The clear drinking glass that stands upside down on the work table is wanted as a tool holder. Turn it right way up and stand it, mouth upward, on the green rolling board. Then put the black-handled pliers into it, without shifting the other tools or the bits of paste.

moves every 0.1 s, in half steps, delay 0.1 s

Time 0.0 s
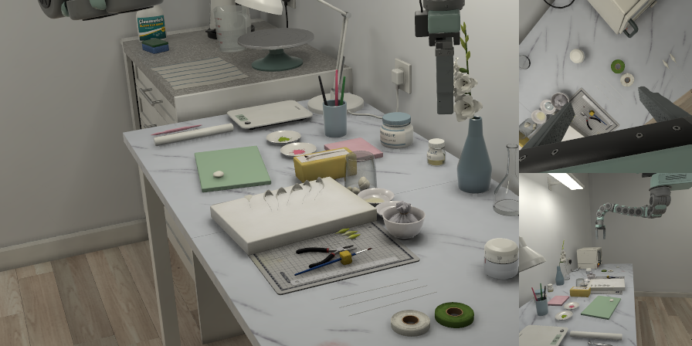C522 R565613588503600502481502402110e509539577

hold
B499503500
B498510500
B496521500
B493531500
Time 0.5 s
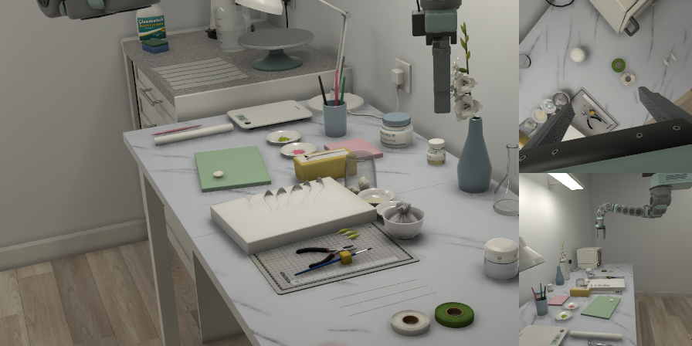C522 R563613591503600502481502402110e507539581

B491540500
B490548500
B489555500
B487560500
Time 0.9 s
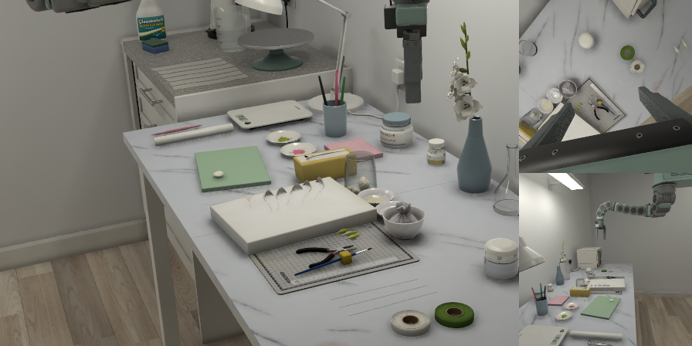C522 R552613609503600502481502402110e496539599

B486563500
B486564500
B486564500
B487562500
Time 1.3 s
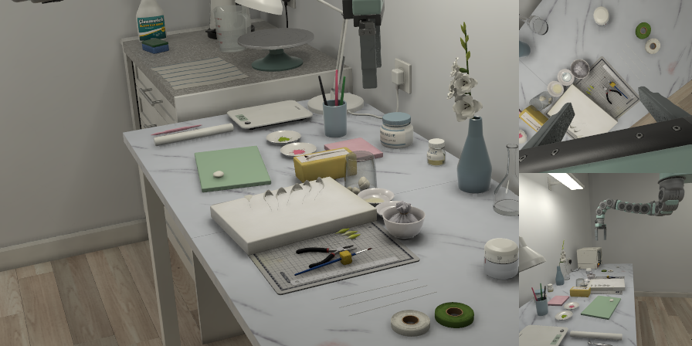C522 R536613634503600502481502402110e480539624

B488559500
B488554500
B489548500
B491540500
